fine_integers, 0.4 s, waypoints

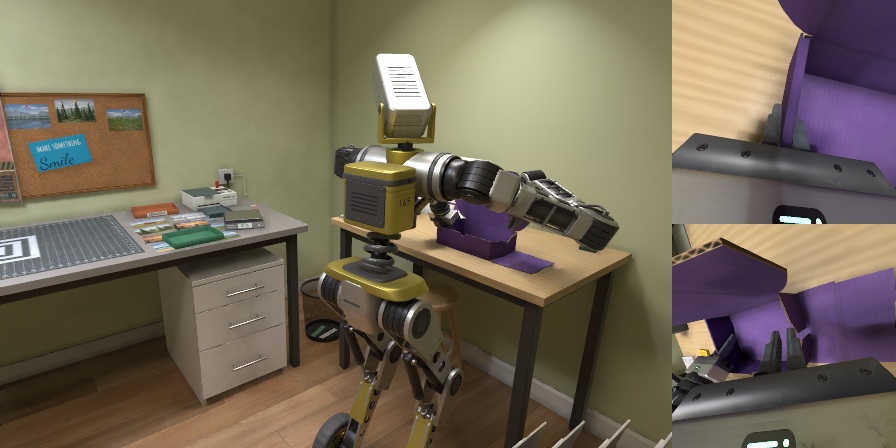R 466 -146 111, 37 36 -86, -12 -89 -43, 9. L 494 94 24, 56 -8 -83, -14 -99 0, 9. Base. Camera -928 -712 531, 67 68 -29, 71 -70 1
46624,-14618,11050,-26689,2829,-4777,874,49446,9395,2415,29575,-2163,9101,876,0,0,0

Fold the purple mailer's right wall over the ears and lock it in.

45983,-22402,10050,-25917,2230,-1932,937,49446,9395,2215,29506,-2051,9361,452,-1,0,5
